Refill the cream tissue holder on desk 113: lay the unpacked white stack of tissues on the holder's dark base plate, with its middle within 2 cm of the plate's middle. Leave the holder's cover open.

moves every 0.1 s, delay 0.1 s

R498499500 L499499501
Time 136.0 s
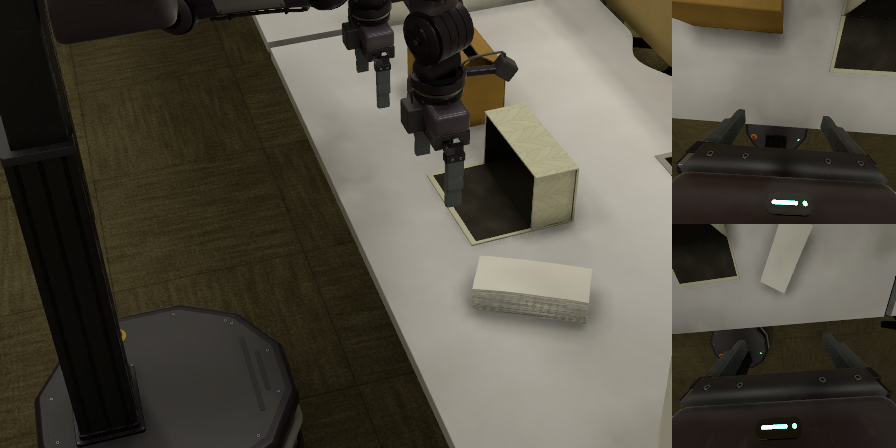C538 R526716555500600500527500404110e464617525 L506746661500600500527500404110e424716690

R501501496501502498500 L498499503500500499500
R506504490502505495500 L498499506500500498500
R511508484503509493500 L497500510501500496500
R514512480504512491500 L496500513502500495500
R515516480504513489500 L495500517503500493500
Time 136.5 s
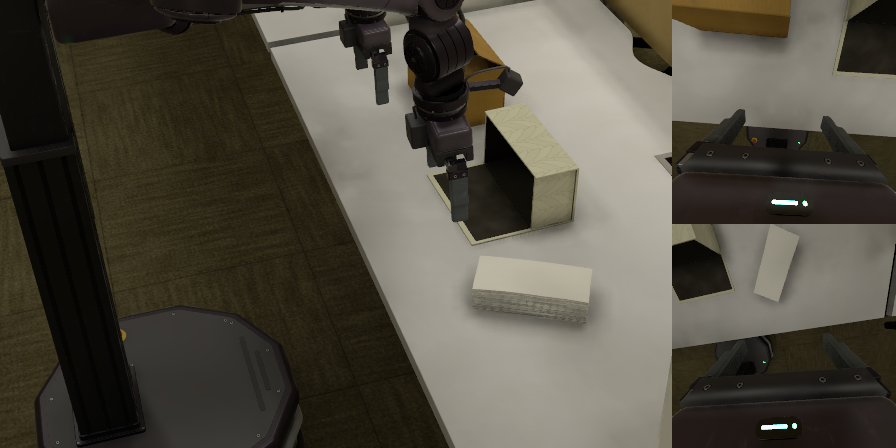C538 R530719550508600503517502401110e461622522 L506746664504600501527500404110e422717692

R515520483505513489500 L495499520503500491500
R516523488505514490500 L495499522503500490500
R516527493505513490500 L495499522503500489500
R518531501506513489500 L495499520503500490500
R520534509506513489500 L496499517502500493500
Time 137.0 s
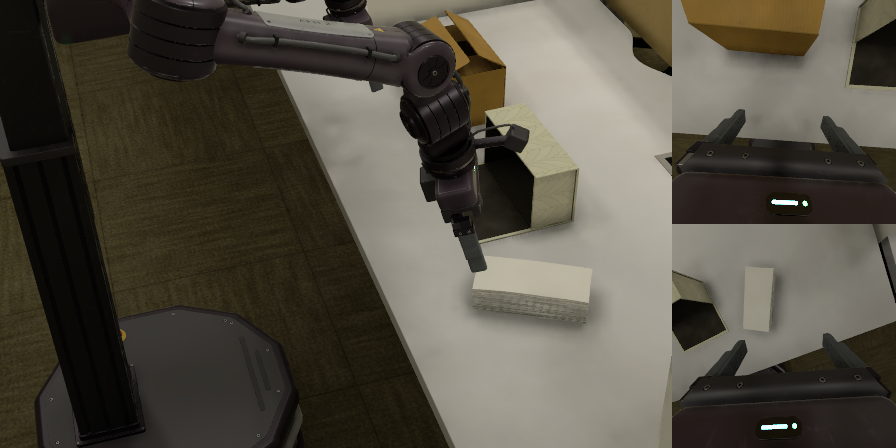C538 R540733542529595508493510401110e454635516 L504745675522597506527500404110e413719702

R522535518505512490500 L497499514502500495500
R524533527505510490500 L497500511501500496500
R522525529503507491500 L498500506
R517515526501504493500 L498499503500500499500
R511509520501503495500
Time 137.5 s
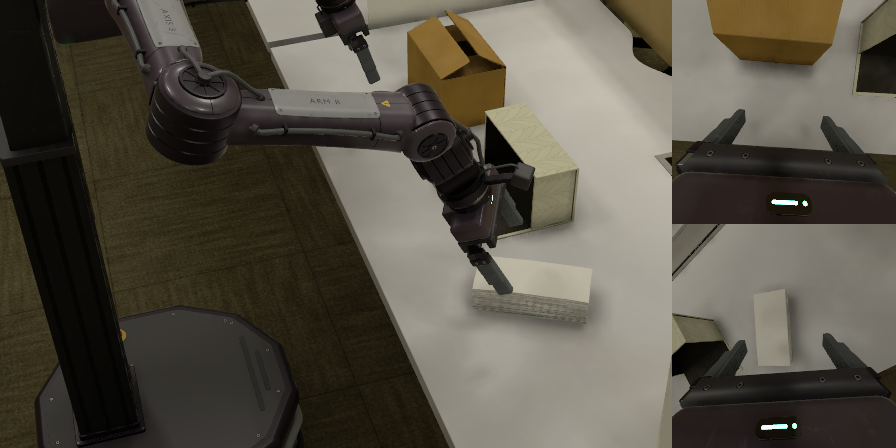C538 R553749553547588508477521405110e455662517 L504745680529595508527500404110e406719708

R506505513
R503501506
R501500503500500499500
hold
hold
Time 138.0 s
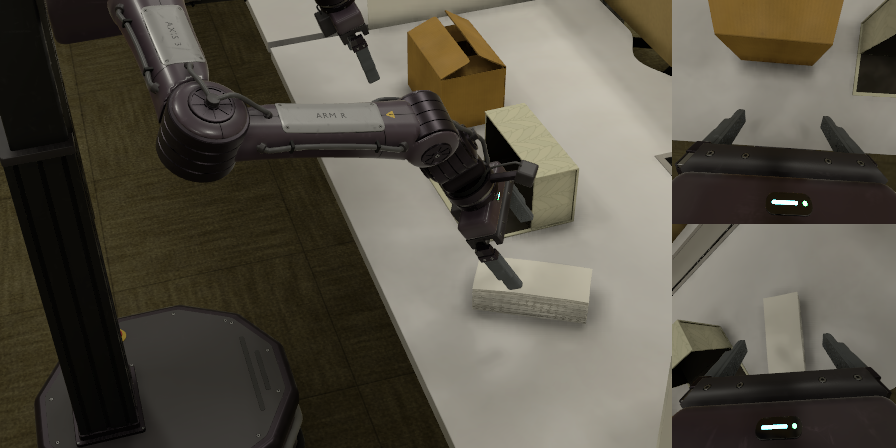C538 R556752558550586508476522405110e456670521 L503745681530595508527500404110e406718708

hold
hold
R498498500
R497497500 L498499501
hold
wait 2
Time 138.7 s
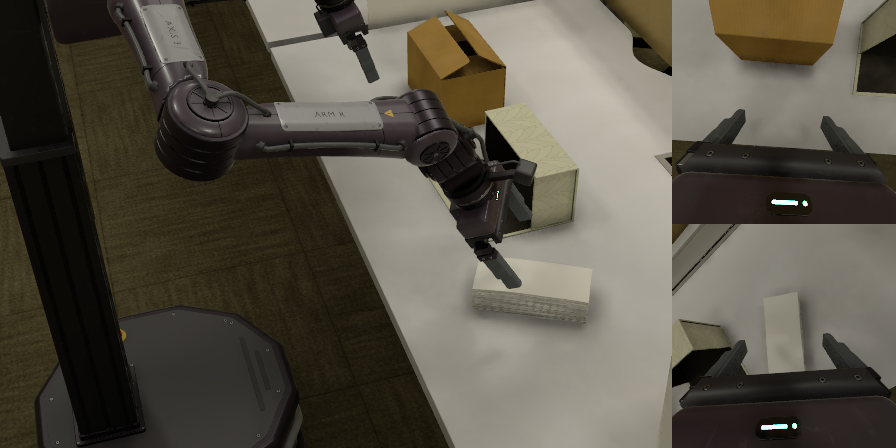C538 R556751558550586508476522405110e456669520 L503745681530595508527500404110e406718708

R503511503
R507523505
R509530506
R510532506500500500487
R508528506
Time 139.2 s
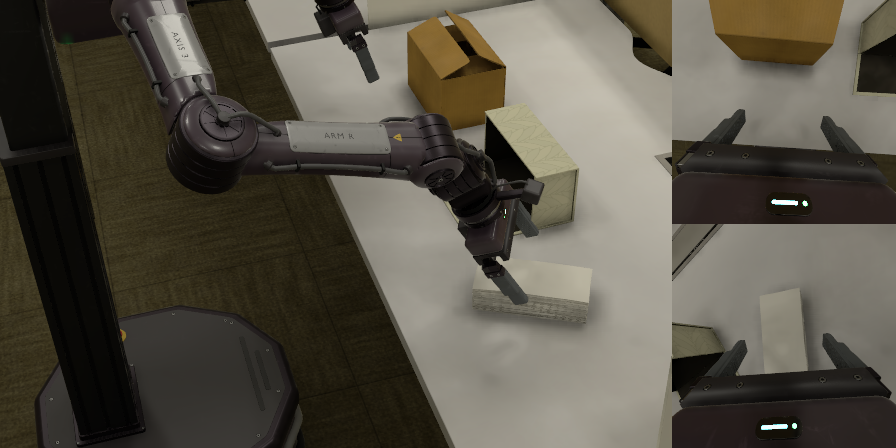C538 R560762560550586508476522405110e458677524 L503745681530595508527500404110e406718708

R505520505500500499460
R503511503500500499460
R501505501500500500460
R500501500500500500467
R499500501
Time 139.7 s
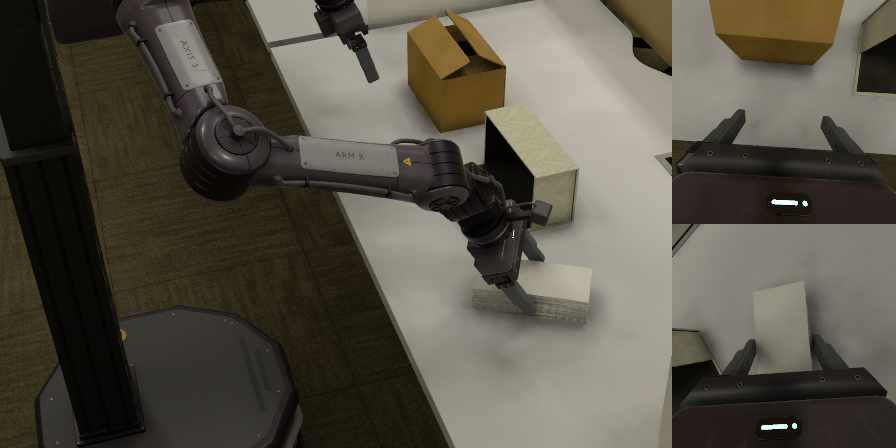C538 R562771561550586508476523405073e460685530 L503745681530595508527500404110e406718709

hold
hold
R496491506500502500500
R492482512500505500500
R489478521499510499500
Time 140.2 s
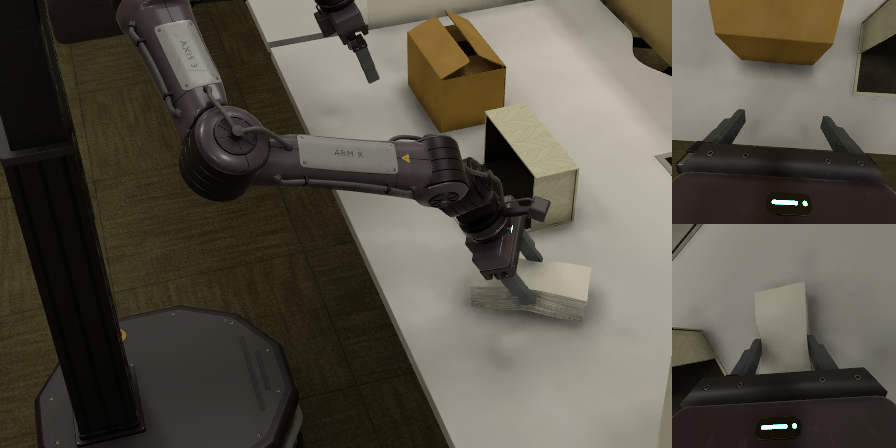C538 R562769563550586507474523406063e460685530 L503745681530595508527500404110e406718708

R486480528499515500500
R486485531500517500500
R487489530500517500500e504516515
R487493529500517500500e505518519
R488495528500517500500
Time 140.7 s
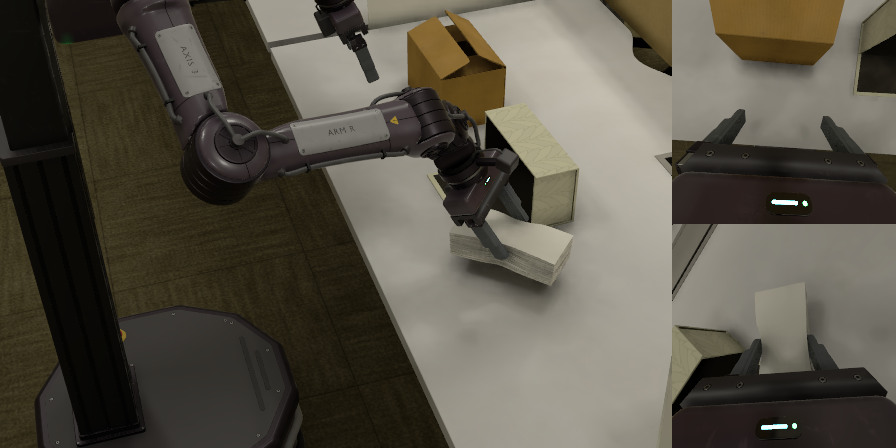C538 R555761578550586492448522417063e460689533 L503745681530595508527500404110e406718709

R488497528500517500500
R488497528500517499500
R488498528500517500500
R488499529500517500500
R488500530499517500500
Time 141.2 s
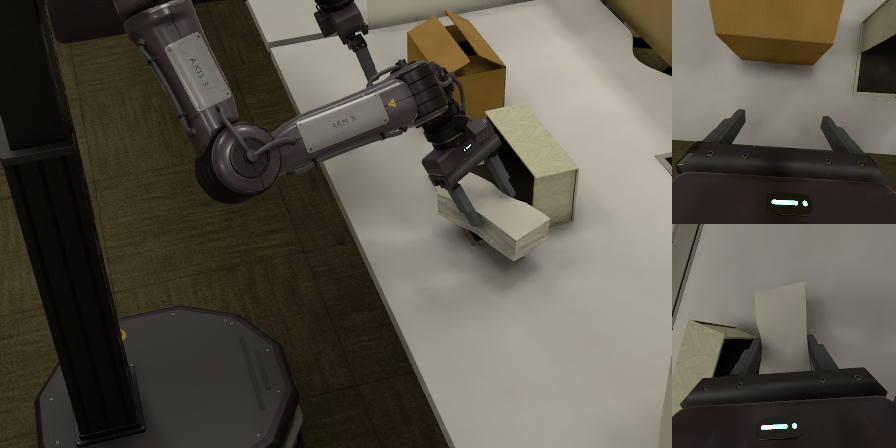C538 R550760594545586476424523439063e461702548 L503745681530595508527500404110e406718709

R488501530499517500500
R489502533500517499500
R489504534500516499500
R492505531500513500500
R495506525500509500500
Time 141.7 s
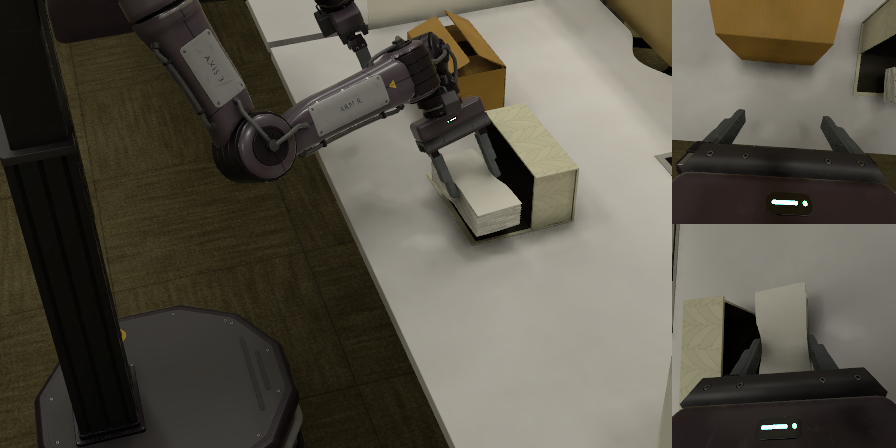C538 R545762612535586463409523465063e465709567 L503745681530595508527500404110e406718709

R498505516
R499503508500501500500
R499501503
hold
hold
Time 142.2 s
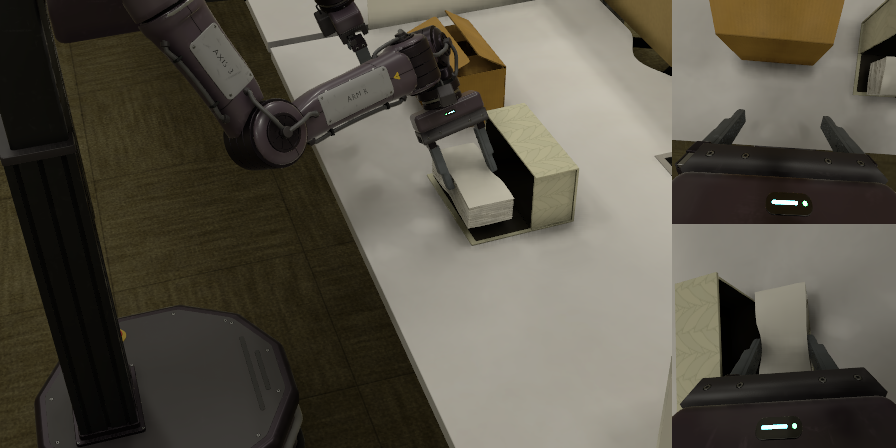C538 R545764618533586461407522471063e468708574 L503745681530595508527500404110e406718709

hold
hold
R500500500
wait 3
R503506501
R508513503
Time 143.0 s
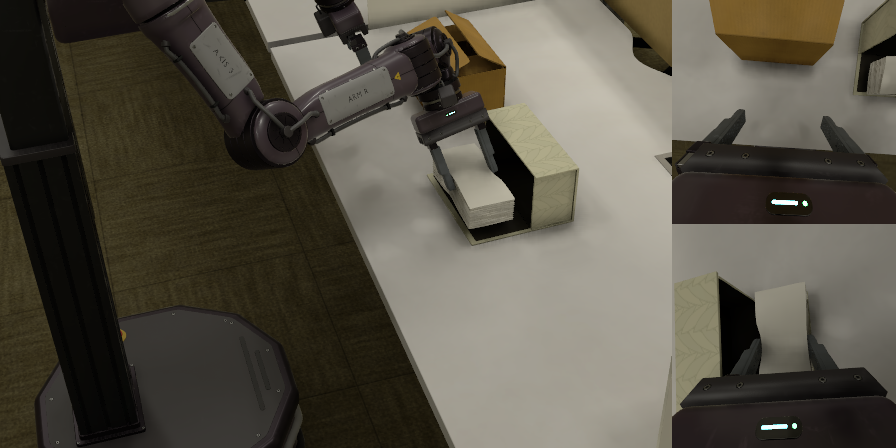C538 R545764618533586461407522471063e468708574 L503745681530595508527500404110e406718709

R507513503
R503509502500500500522
R500505501
R499502500
hold
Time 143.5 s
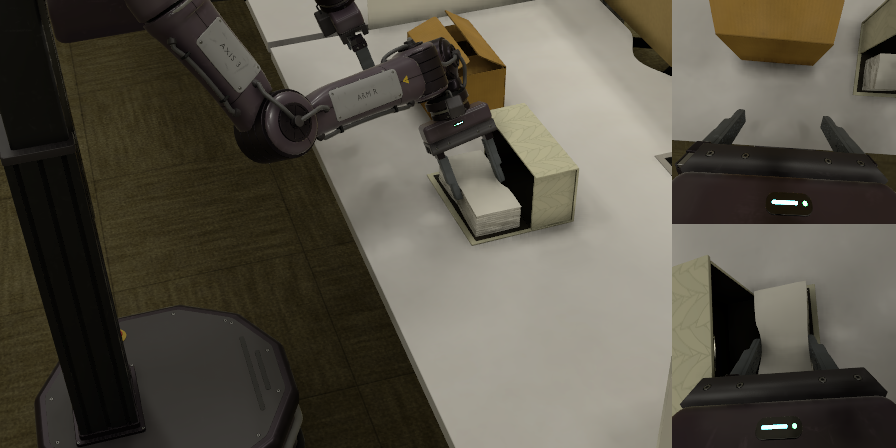C538 R548770619533586461407522471063e471707576 L503745681530595508527500404110e406718709

R499501500
hold
hold
hold
hold
hold
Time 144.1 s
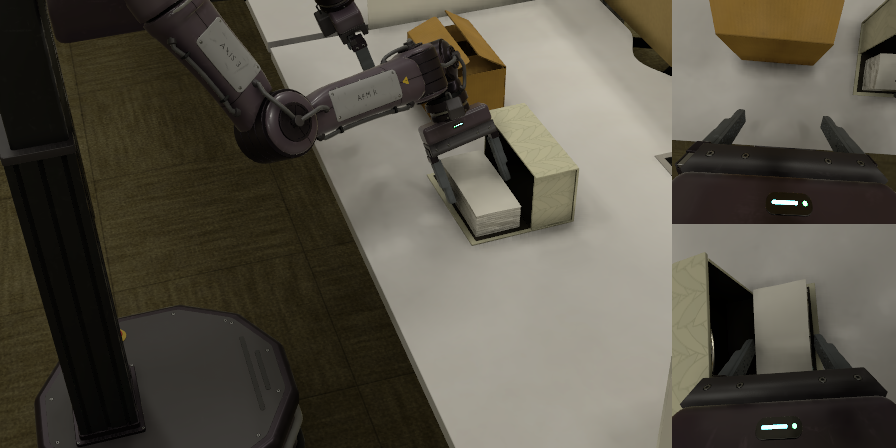C538 R548771619533586461407522471085e471707576 L503745681530595508527500404110e406718709

R495488498
R490475497
R483463495
R479456493
R478460492
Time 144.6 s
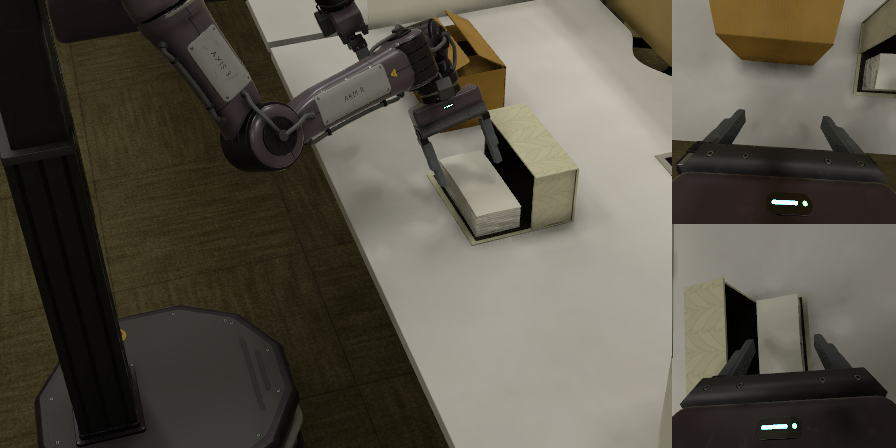C538 R543758618533586461407522471085e467709574 L503745681530595508527500404110e406718709

R480470493500500500525
R486481495
R491489497
R495495499499501500500
hold
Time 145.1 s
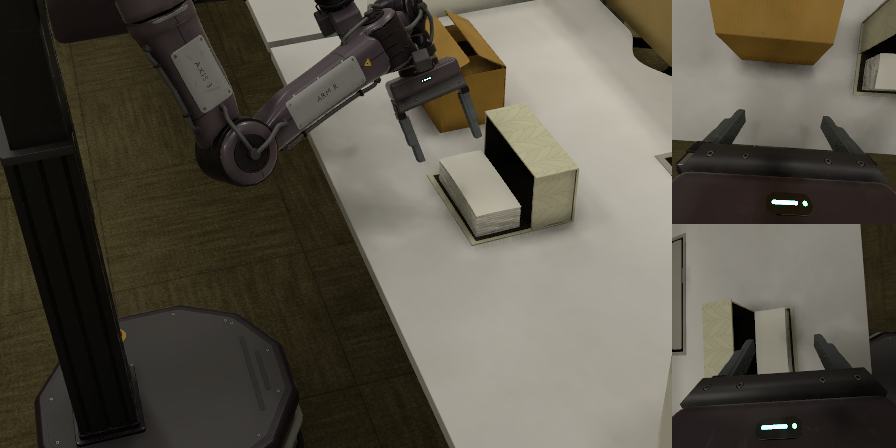C538 R535746615533586461407522471086e458713572 L503745681530595508527500404110e406718709

hold
hold
hold
hold
hold
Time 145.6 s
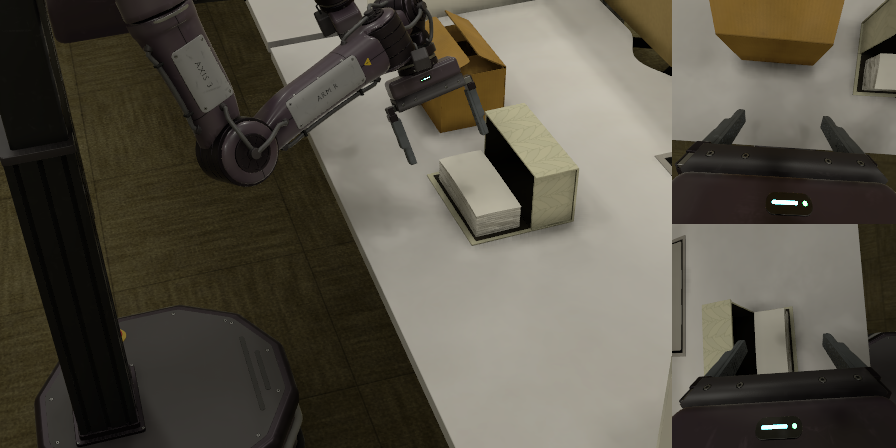C538 R535746615533586461407522471110e458713572 L503745681530595508527500404110e406718709

hold
hold
hold
hold
hold
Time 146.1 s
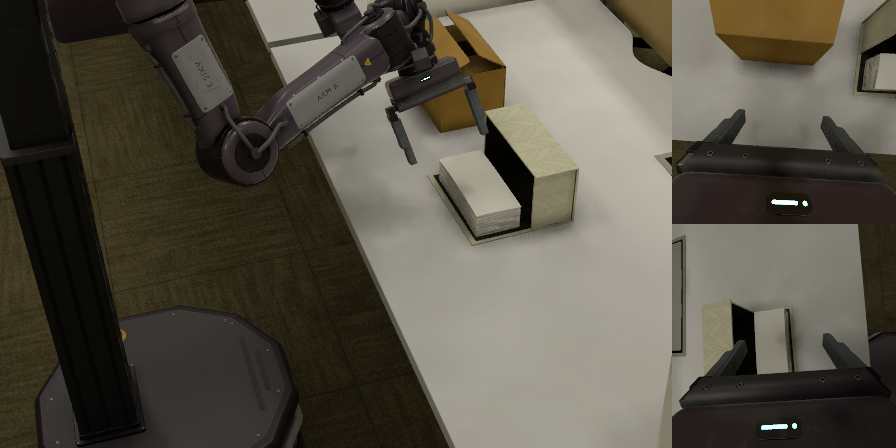C538 R535746615533586461407522471110e458713572 L503745681530595508527500404110e406718709

done
